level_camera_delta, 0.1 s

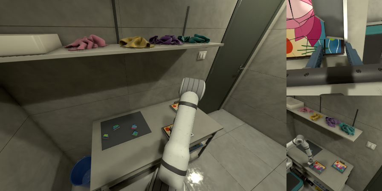R 269 792 485, 0 100 0, 37 0 -93, 49. Base. Camera 824, 0 56 83, 100 0 0

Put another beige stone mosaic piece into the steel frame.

R499497499 B500500500
